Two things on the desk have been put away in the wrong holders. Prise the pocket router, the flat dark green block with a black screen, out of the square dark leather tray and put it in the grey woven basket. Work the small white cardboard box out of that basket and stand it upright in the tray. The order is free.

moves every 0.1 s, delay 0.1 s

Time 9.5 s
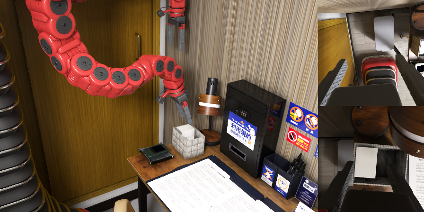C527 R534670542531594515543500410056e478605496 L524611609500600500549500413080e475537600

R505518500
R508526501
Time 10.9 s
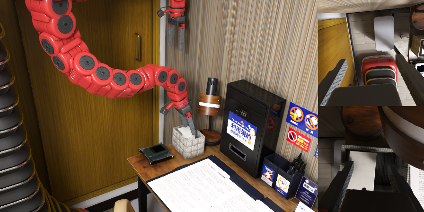C527 R538681540531594515543500410056e479609498 L523611609500600500549500413080e475537600

R503499489
R502497492
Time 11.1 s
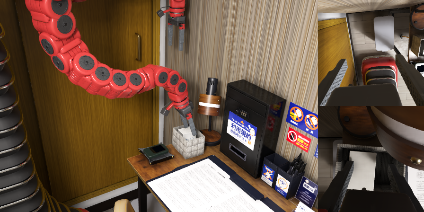C527 R539681538531594515543500410056e479609497 L523611609500600500550500413080e475537600

R500495496
R497495501
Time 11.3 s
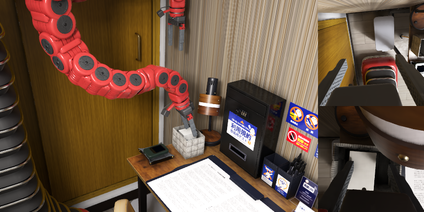C527 R539681536531594515543500410056e479609495 L523611609500600500549500413080e475537600

R493495506
R491497508
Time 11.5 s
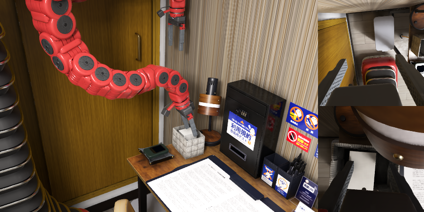C527 R539680536531594515543500410056e479609495 L524611609500600500549500413080e475537600

R491498509
R494498506
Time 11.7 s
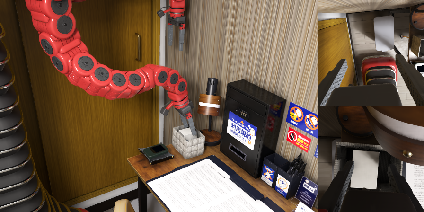C527 R537680538531594515543500410056e478609496 L524611609500600500549500413080e475537600

hold
hold
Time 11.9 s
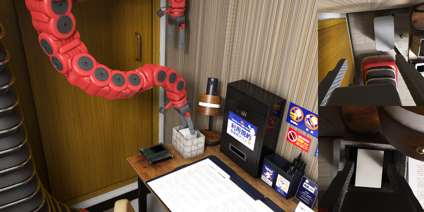C527 R536680539531594514543500410056e478609496 L523611609500600500550500413080e475537600

hold
R497505499
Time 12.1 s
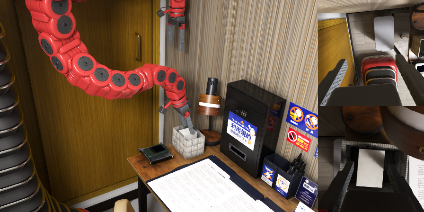C527 R536680539531594514543500410056e478609496 L524611609500600500549500413080e475537600

R496511499500499500500
R498517500
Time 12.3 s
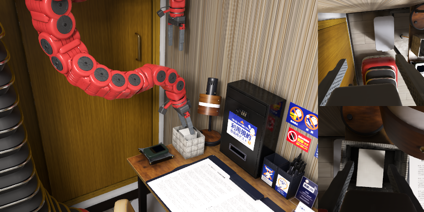C527 R536681539531594515543500410056e478609496 L524611609500600500549500413080e475537600

R501518501
R502513501
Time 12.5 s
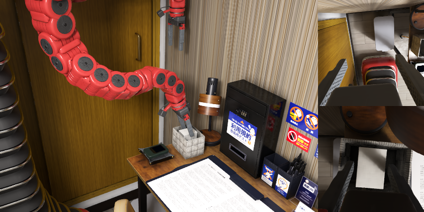C527 R536684539531594515544500410056e477610497 L523611609500600500549500413080e475537600

hold
hold
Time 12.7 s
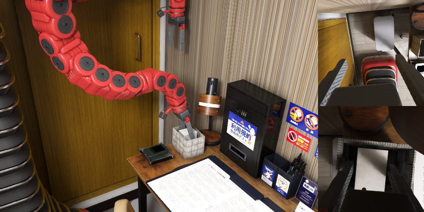C527 R537686539530594515544500410056e477611498 L524611609500600500549500413080e475537600

hold
R499499499500500500497
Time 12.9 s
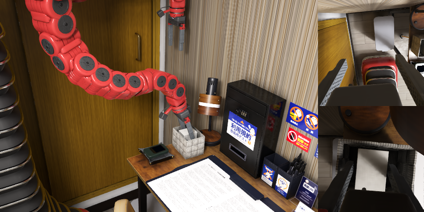C527 R537687539531594515544500410056e477611498 L524611609500600500549500413080e475537600

hold
hold
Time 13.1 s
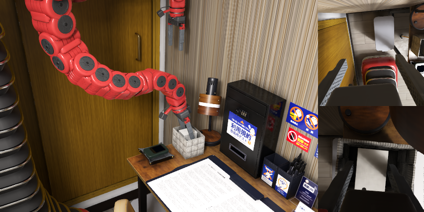C527 R537687539531594515544500410056e477612498 L523611609500600500550500413080e475537600

hold
R499499500500500500497
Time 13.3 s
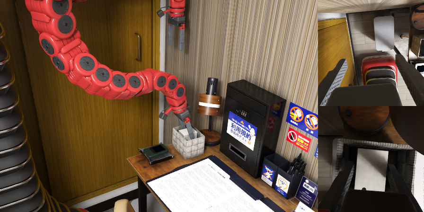C527 R537687539530594515544500410053e477611498 L524611609500600500550500413080e475537600

hold
R499499500500500499497
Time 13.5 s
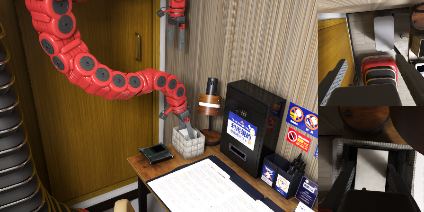C527 R537687539530594515544500410050e477611498 L524611609500600500549500413080e475537600

hold
R499499499500500500497
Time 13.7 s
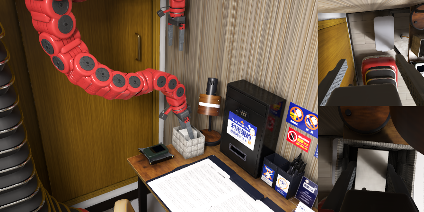C527 R537687539531594515544500410047e477612499 L524611609500600500550500413080e475537600

hold
R499499500500500500497
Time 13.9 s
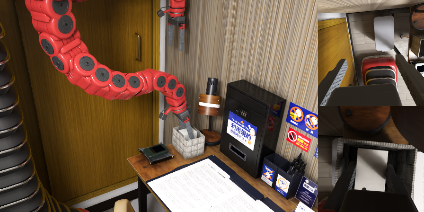C527 R537687539531594515544500410046e477612498 L524611609500600500549500413080e475537600

R499499500
hold
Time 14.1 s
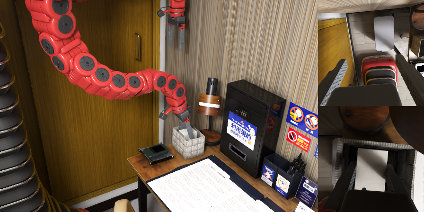C527 R537687539531594515544500410045e477612498 L524611609500600500549500413080e475537600

hold
R498489502500500498500
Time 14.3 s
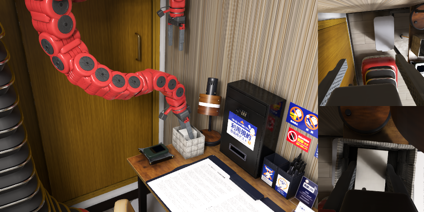C527 R536687539531594515544500410045e477612498 L524611609500600500549500413080e475537600

R496479504500500496500e499492494
R494470507500500495500e497490491
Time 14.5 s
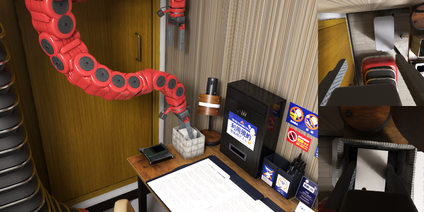C527 R536686539532594515544499410045e477612498 L524611609500600500550500413080e475537600

R492467509500500494500e496489492
R491468507500500495500
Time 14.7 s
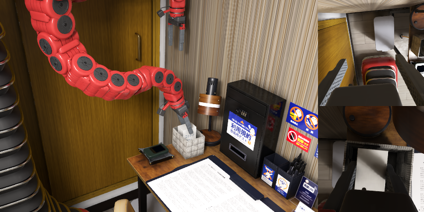C527 R536680541535593515544498410045e476610496 L524611609500600500549500413080e475537600

R491468507500500495500
R493468506500500495500
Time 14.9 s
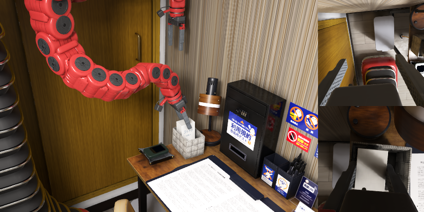C527 R534675542538591514544496410045e475608495 L523611609500600500550500413080e475537600

R493468505500500495500
R491468501499500496500
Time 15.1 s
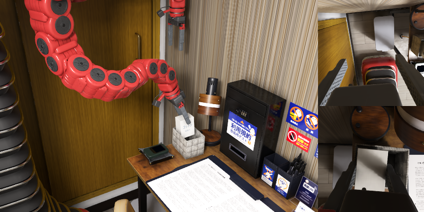C527 R533670543541590515543495410045e474607494 L523611609500600500550500413080e475537600

R490469495
R490474478499500502500
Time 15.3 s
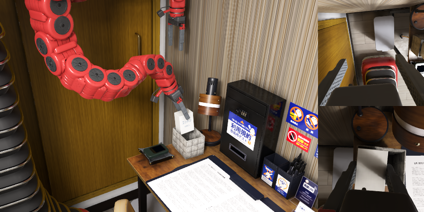C527 R531665543543589514543493410045e474605493 L524611609500600500549500413080e475537600

R492481458499500507500
R500486443500499508500
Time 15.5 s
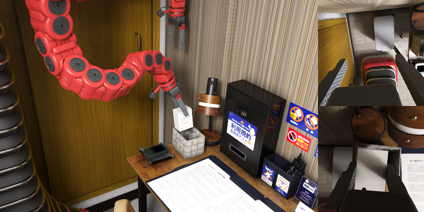C527 R530660540542590514543493410045e474603490 L523611609500600500549500413080e475537600

R509491434500500507500
R517498433500500505500
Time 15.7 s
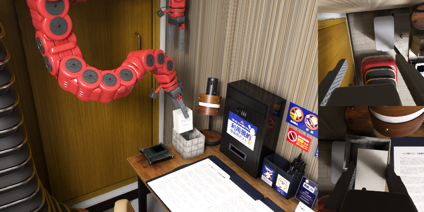C527 R530658530538592514544495410045e474601484 L523611609500600500549500413080e475537600

R520506435e502492461
R517522440501500502500
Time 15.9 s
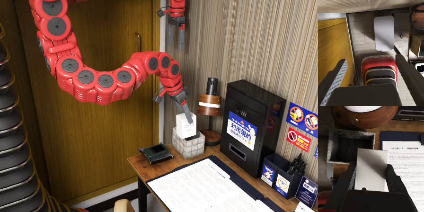C527 R533658519535593514544497410045e474599476 L524611609500600500550500413080e475537600

R511536446501501502500
R505547455501501502500
